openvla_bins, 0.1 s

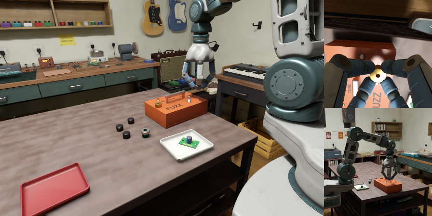R 145 -95 743, 2 91 41, -11 41 -91, 21, tips 0 -20 157, 20 0 157, 0 20 157, -20 0 157. Base. Camera 1222, -3 -91 -41

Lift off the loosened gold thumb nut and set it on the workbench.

133 134 115 128 166 144 9 128 128 128 128 128 128 128 128 128 128 128 128 128 128 128
